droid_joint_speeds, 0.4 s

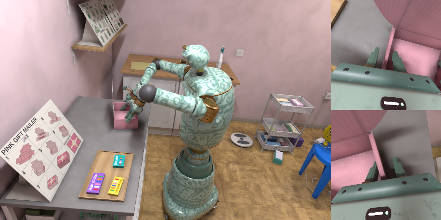R joints 98 49 -110 117 60 -81 104, 551 -231 28, 61 -9 -79, 3 -99 13, 39. L joints 116 2 -116 104 98 -94 145, 500 6 82, 53 17 -83, 19 -98 -8, 38. Torso joints 272. Base. Camera 420 1192 877, -11 -85 -51, -99 7 10

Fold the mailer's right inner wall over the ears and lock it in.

[0.20, 0.04, 0.10, 0.18, 0.38, -0.15, -0.07, 0.65, 0.27, 0.42, 0.16, 0.45, 0.21, 0.01, -0.19, 0.65, 0.001, 0.000, 0.000, 0.000]
